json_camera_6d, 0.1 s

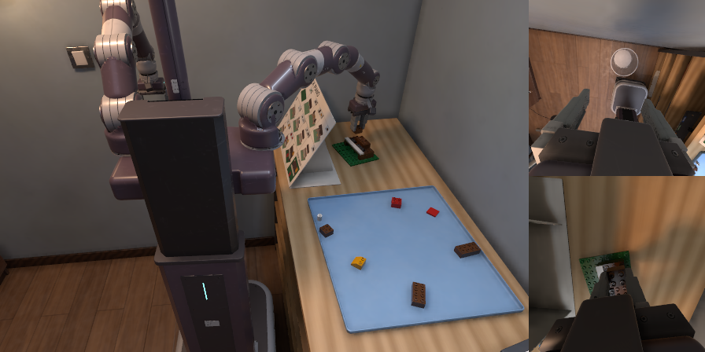R 381 -204 1529, -1 72 69, 94 -23 25, 30. L -426 -266 1484, 4 79 61, 100 -4 0, 94. Base. Camera 886, -4 -79 -62
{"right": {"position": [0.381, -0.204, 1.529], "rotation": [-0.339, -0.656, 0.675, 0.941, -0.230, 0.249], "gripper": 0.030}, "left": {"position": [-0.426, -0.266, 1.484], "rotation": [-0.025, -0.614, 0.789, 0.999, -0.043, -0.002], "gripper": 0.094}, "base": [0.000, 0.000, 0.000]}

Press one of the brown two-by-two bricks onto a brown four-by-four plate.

{"right": {"position": [0.382, -0.202, 1.530], "rotation": [-0.338, -0.656, 0.675, 0.941, -0.230, 0.248], "gripper": 0.000}, "left": {"position": [-0.427, -0.266, 1.484], "rotation": [-0.025, -0.615, 0.788, 0.999, -0.044, -0.002], "gripper": 0.094}, "base": [0.000, 0.000, 0.000]}
